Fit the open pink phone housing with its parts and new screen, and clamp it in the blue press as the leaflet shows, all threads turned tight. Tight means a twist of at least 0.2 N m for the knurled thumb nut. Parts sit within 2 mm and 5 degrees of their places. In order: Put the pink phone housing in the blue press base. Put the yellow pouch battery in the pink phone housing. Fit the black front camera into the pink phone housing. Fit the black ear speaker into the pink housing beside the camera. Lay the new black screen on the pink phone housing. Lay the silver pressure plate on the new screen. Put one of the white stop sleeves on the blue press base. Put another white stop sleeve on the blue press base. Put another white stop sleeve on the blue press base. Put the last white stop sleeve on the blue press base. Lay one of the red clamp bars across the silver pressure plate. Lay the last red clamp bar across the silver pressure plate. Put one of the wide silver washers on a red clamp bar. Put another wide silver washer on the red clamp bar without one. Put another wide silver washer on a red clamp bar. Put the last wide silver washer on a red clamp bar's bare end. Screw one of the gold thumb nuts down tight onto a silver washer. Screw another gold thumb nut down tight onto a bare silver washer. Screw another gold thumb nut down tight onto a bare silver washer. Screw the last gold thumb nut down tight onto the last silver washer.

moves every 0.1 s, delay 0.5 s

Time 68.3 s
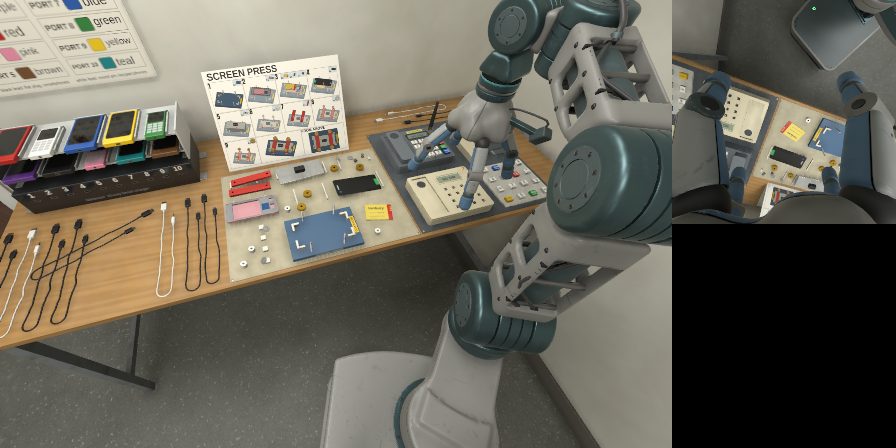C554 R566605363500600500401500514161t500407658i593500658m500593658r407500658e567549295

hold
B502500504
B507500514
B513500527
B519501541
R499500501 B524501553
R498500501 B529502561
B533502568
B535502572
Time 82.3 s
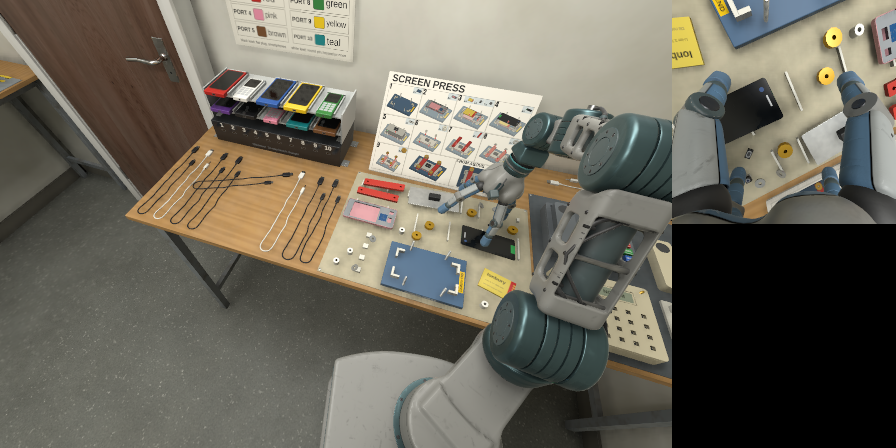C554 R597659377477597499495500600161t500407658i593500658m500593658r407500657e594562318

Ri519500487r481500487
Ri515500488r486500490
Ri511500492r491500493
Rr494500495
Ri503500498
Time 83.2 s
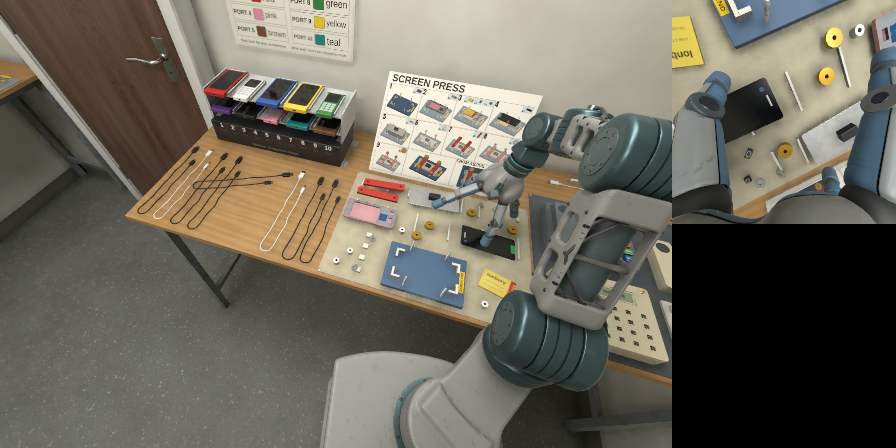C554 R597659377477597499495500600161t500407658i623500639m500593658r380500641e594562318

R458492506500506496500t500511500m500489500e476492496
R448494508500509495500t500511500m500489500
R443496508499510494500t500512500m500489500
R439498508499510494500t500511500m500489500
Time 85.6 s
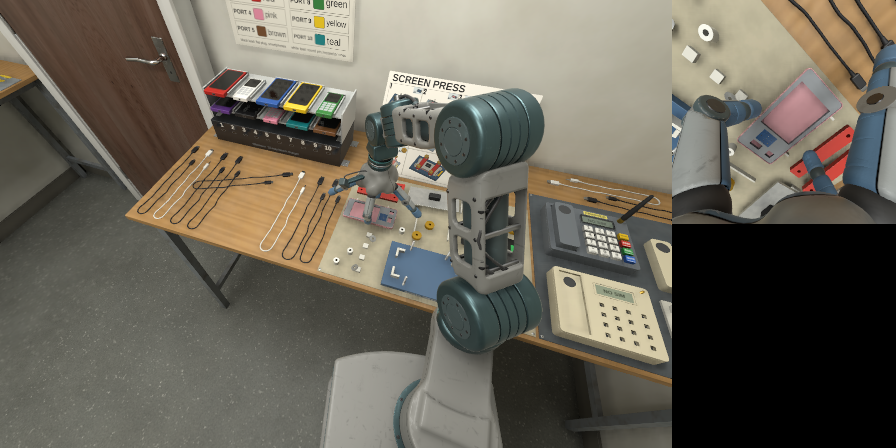C554 R529664387500600500533500594081t500450658i624500638m500550658r375500637e550560329

hold
R500501500
hold
Rt500505500m500495500
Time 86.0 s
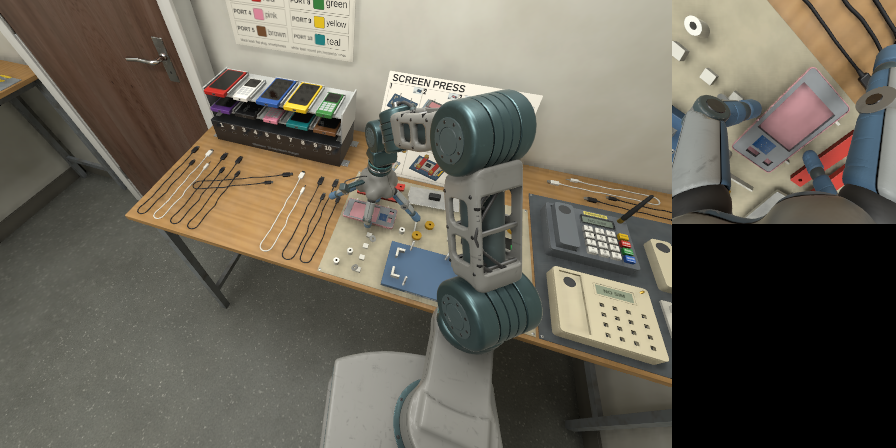C554 R529669387500600500533500594081t500450658i624500638m500550658r375500638e549562331

hold
Rt500505500m500495500
Rt500505500m500494500
Rt500505500m500494500
Rt500501500m500499500
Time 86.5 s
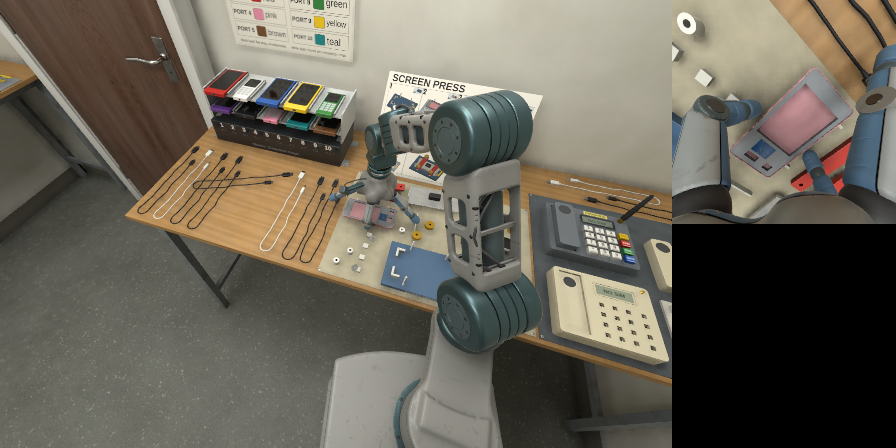C554 R529670387500600500533500594081t500450658i624500638m500550658r375500637e549562332

Rt500505498i499500501m500491497r502500502
Rt500510497i496500504m500483495r507500506
Rt500514496i493500506m500478493
Ri493500506r507500506
Rt500514496i493500506r507500505
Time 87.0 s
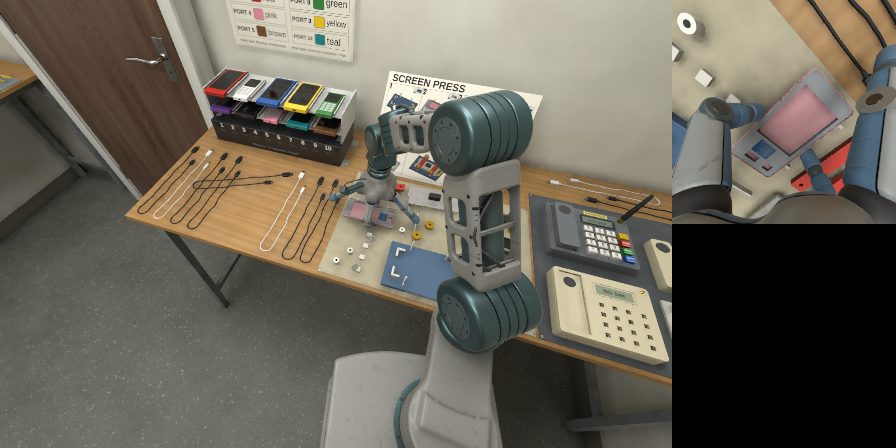C554 R529670387500600500533500594069t500456658i624500638m500544658r375500637e549562332

Ri493500505m500479493r507500505
Ri493500505r507500505
Ri493500505r507500505
Ri493500505r507500505
R500499500i494500504r507500504
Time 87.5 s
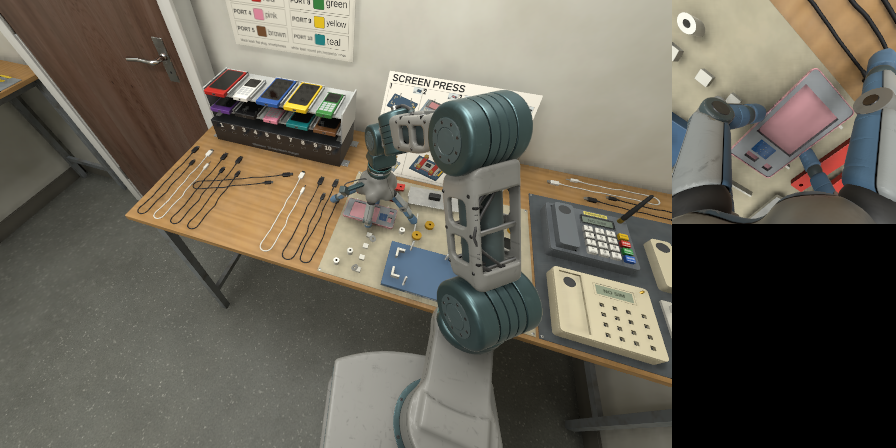C554 R529670387500600500533500594067t500457657i619500643m500543657r382500643e549562332

R501494499i498500501r505500503
R501487498
R504480495i500500499r504500502
R506475490i497500501m500478493r503500501
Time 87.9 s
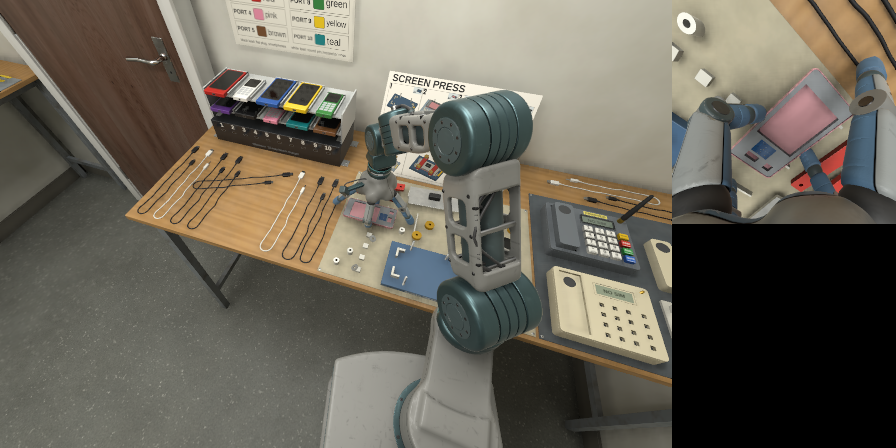C554 R529670387500600500533500594067t500458657i611500649m500543657r390500649e549562332

R512473482i495500502
R517473474i493500504r503500501e520486469
R523476464499499499500
R529479456
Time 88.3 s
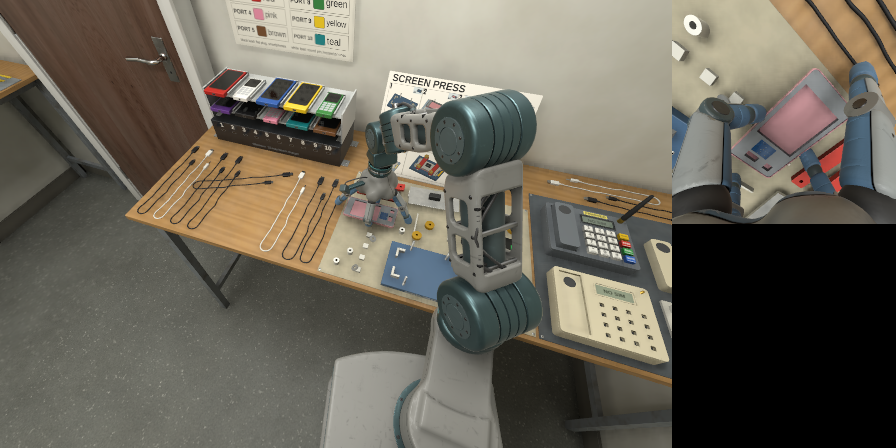C554 R530668386500600500533500594067t500458657i606500652m500543657r396500653e549561330

R532486450
R535493446
R536501444
R535508446499499500500
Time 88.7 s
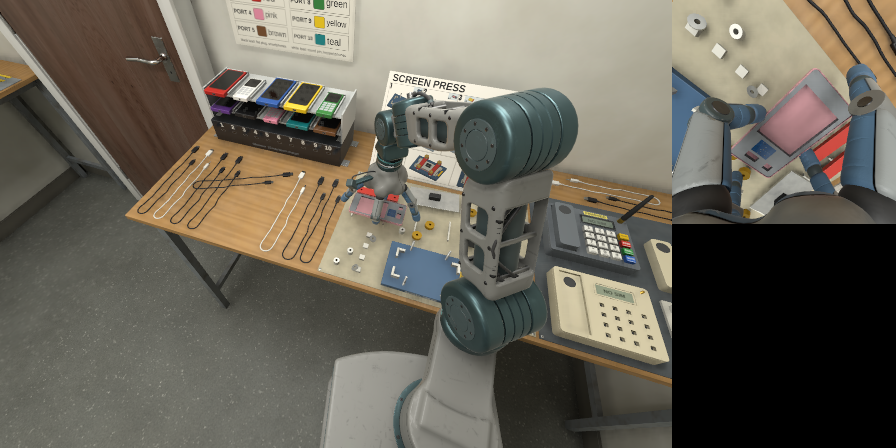C554 R534657379500600501533500594067t500458657i602500654m500543657r400500655e555556320

R529516455e524499467
R522521466e520500483
R514522479e512500497
R506518489e504500505
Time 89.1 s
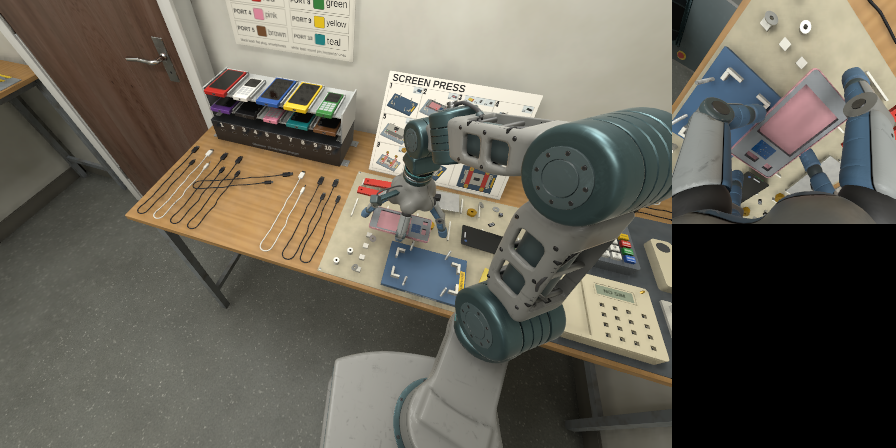C554 R547651359501600500533499595067t500458657i598500656m500543657r401500655e566550300

R501510497
R500504499
hold
hold
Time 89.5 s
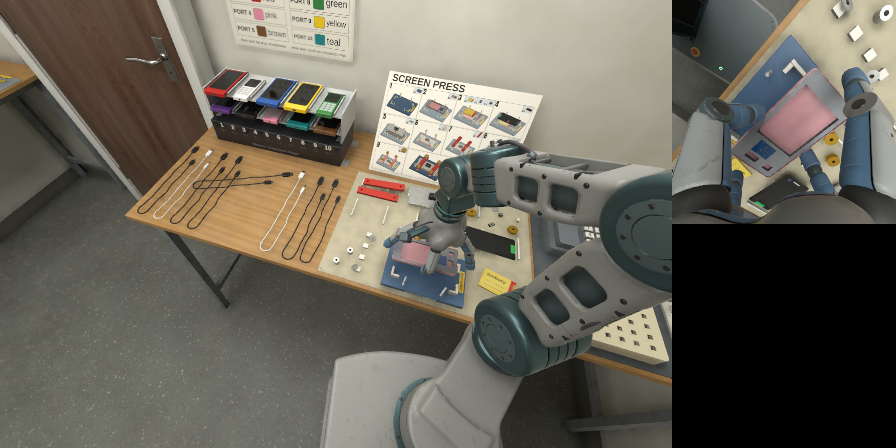C554 R559657341501600500532500595067t500458657i598500656m500543657r401500655e576549285

hold
R500503501499501502500
R499506501498501503500
R500507501
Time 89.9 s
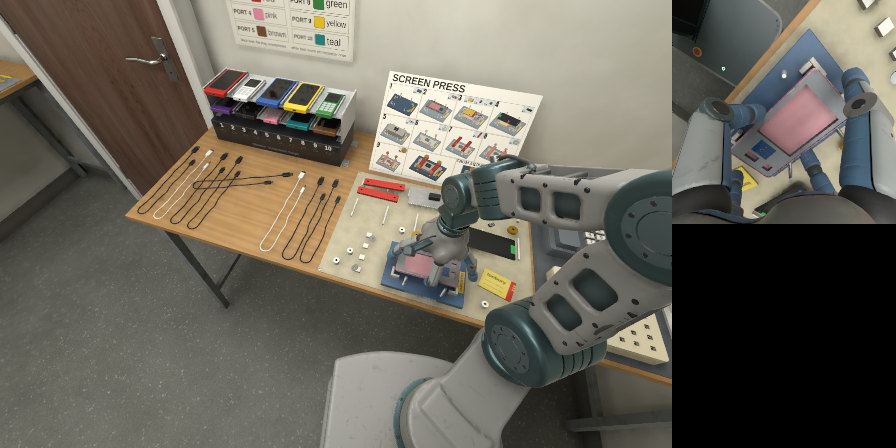C554 R561662338501600500532500595067t500458657i598500656m500543657r401500655e577549286

R500506500
R500505500e503502503
R500504500e504503503
R501502500
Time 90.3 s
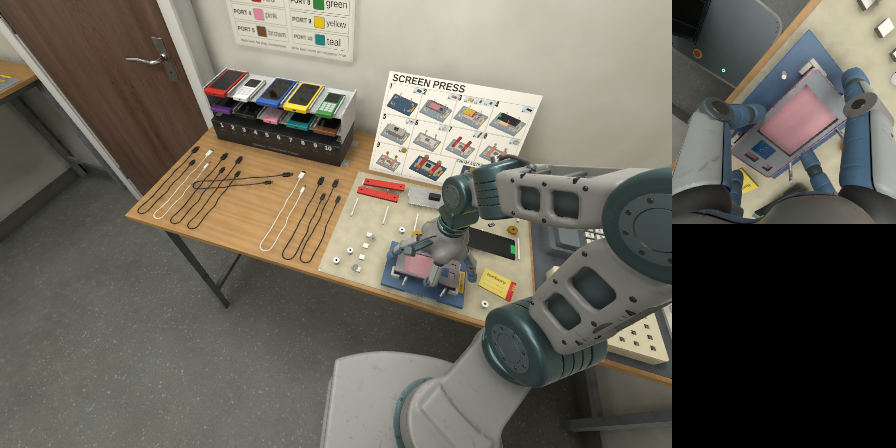C554 R561663338499600499533502595067t500458657i598500656m500543657r401500655e577549287

R502501501
R503501502
R503500501
R502500501501500499500
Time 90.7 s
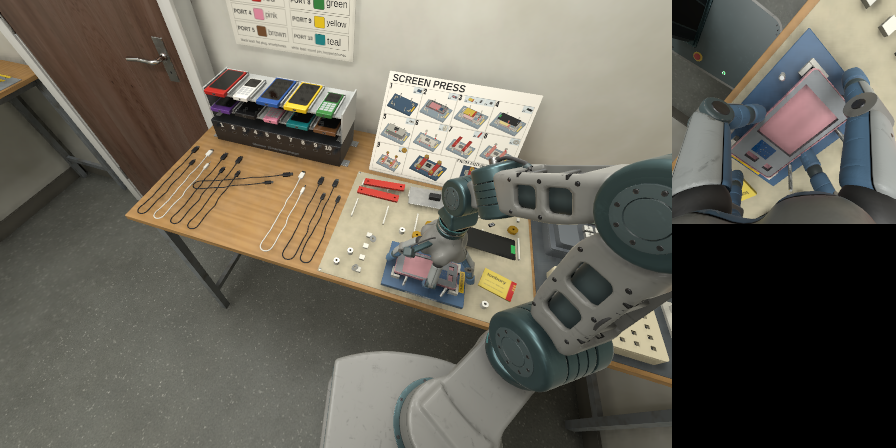C554 R560665338498600498533503595067t500458657i598500656m500543657r401500655e577550290

R501501500502500498500
R500502499502500498500e502502496
R499502499
R500502499
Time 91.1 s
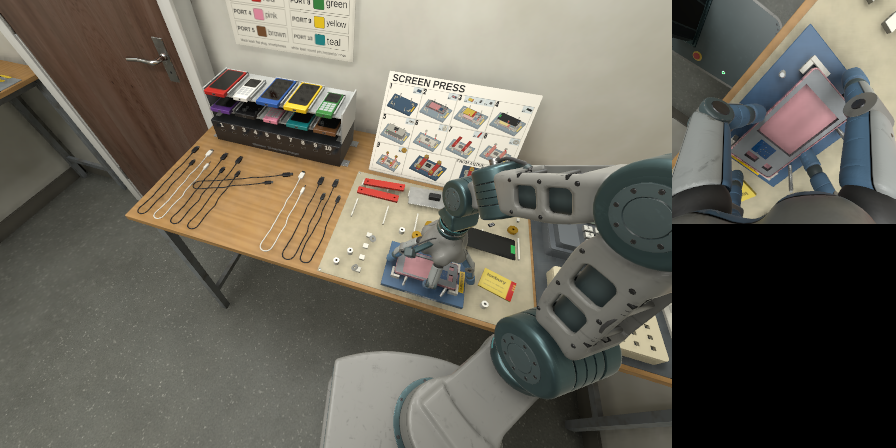C554 R561666338498600498532503595067t500457657i598500656m500543657r401500655e578550291

R500501500
R500500500
hold
hold
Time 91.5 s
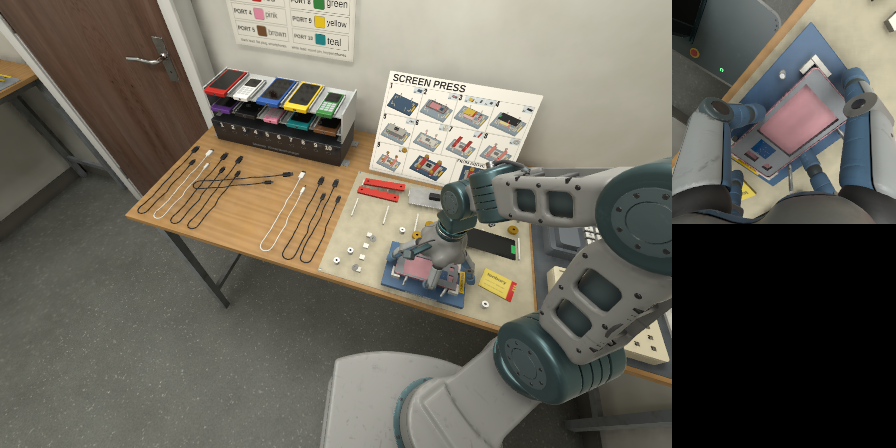C554 R561666338500600500533500595067t500457657i598500656m500542657r401500655e578550290

Rt500507498m500489497
Rt500501500m500501500
Rt500498500m500502500
Rt500496500m500504500
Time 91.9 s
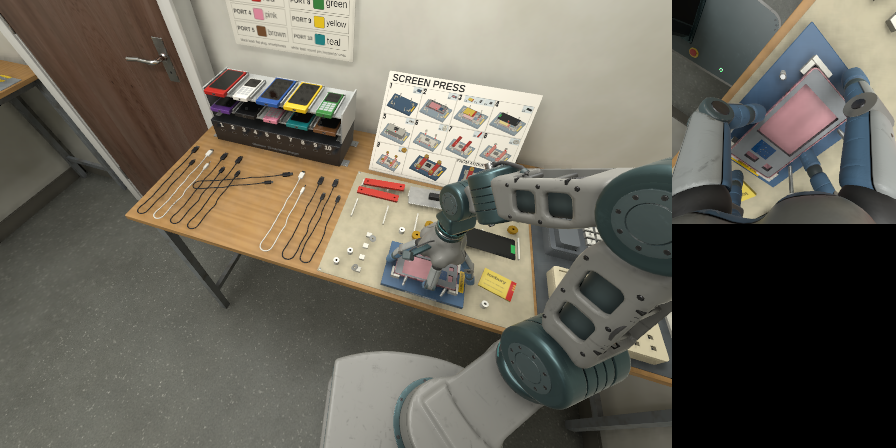C554 R561667338500600500532500595067t500457657i598500656m500542657r401500655e578551290

Rt500496500m500503500
Ri503500498m500503500r497500498
Rt500498500i514500492r487500493
Ri515500491r482500489
R500496500i516500489m500501500
R500489500i512500491r487500490
R500488500i511500491r490500492
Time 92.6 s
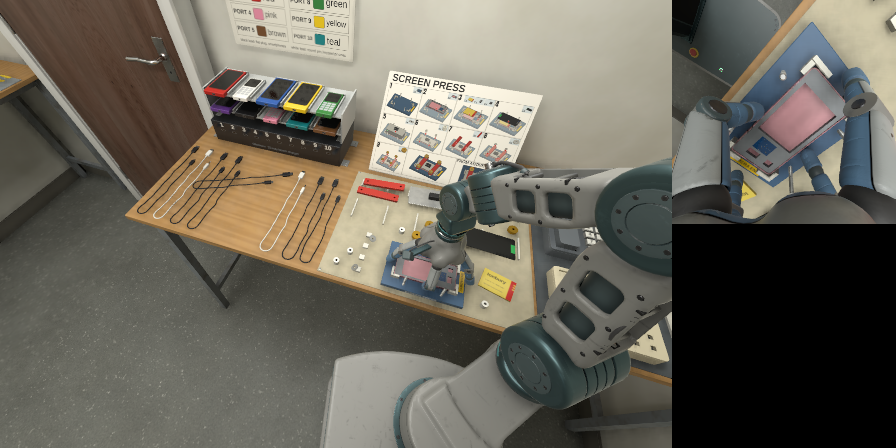C554 R561667338500600500532500595074t500453657i598500656m500546657r401500655e578551290

R500493500
hold
Ri502500498
Rr499500499
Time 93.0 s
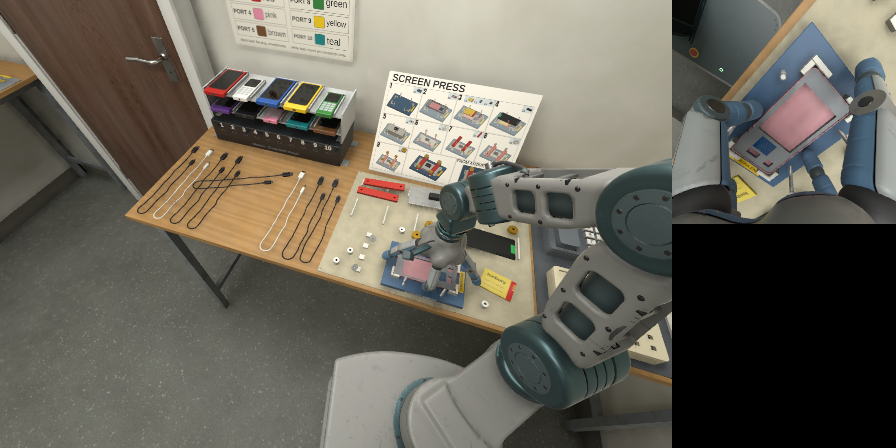C554 R561666338500600500532500595078t500452657i612500648m500548657r386500646e578551289

R500499500m500499500
R501491500
R504481499500498500500
R513472498500492500500i501500500
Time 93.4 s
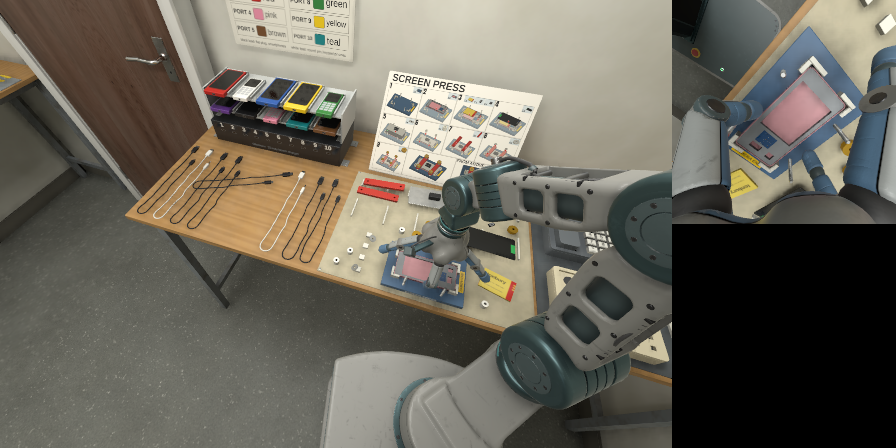C554 R561663338500600500532500595078t500452657i623500639m500548657r377500639e579550287

R524468496500483500500
R537471494500470500500
R547478492500458500500
R553490491500450499500
R556501491500447499500
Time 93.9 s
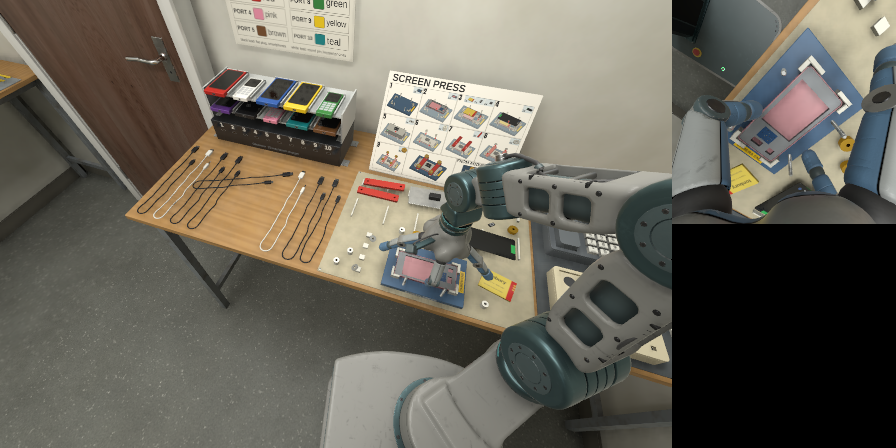C554 R562659338500600500531500595078t500452657i623500638m500548657r376500638e580550284

R553512491500451499500
R548521492500458499500
R536530494500469499500
R525534496500480499500
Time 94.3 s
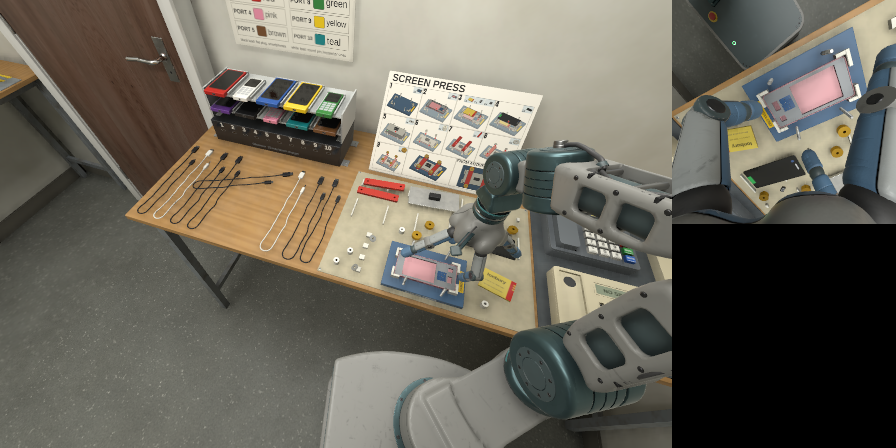C554 R575648336499600500492499600077t500452657i624500638m500548657r376500638e585549272

R514530497500491499500
R506522499
R502512499500500499500
hold
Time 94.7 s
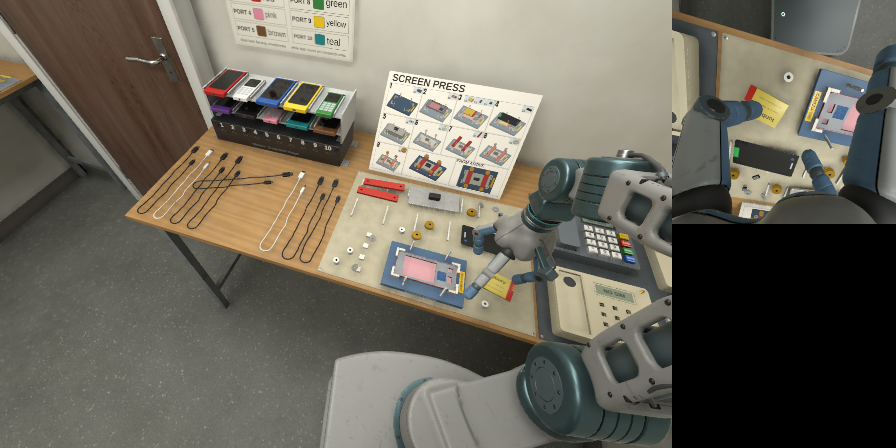C554 R597651332499600500429499571077t500452657i624500638m500548657r376500638e588549271

hold
hold
R500505500
R500509500
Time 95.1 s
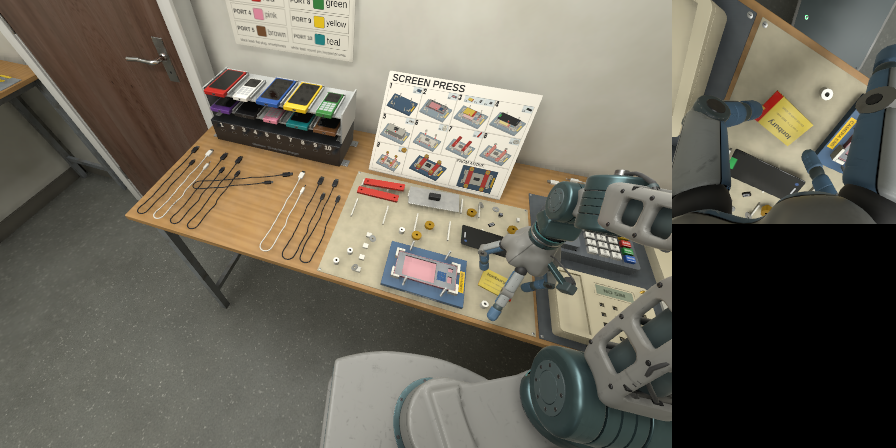C554 R604663331499600500418499557077t500452657i624500638m500548657r376500638e591551278

R500511500
R500510501
R500509500
R500507500
